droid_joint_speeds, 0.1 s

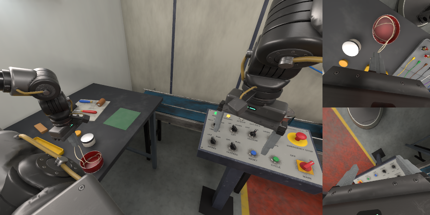R joints 139 -12 -114 85 -57 51 -168, 451 72 307, 0 0 -100, 0 100 0, 110. L joints 41 121 -62 126 -64 9 -135, 186 611 111, 0 0 -100, -85 -52 0, 0. Torso joints 727. Base. Camera 117 58 582, 63 54 -56, 65 -76 0

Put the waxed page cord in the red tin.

[0.00, 0.00, 0.00, 0.00, 0.00, 0.00, 0.00, 0.00, -0.04, -0.13, -0.06, 0.27, 0.11, -0.23, -0.80, 1.00, 0.000, 0.000, 0.000, 0.00]
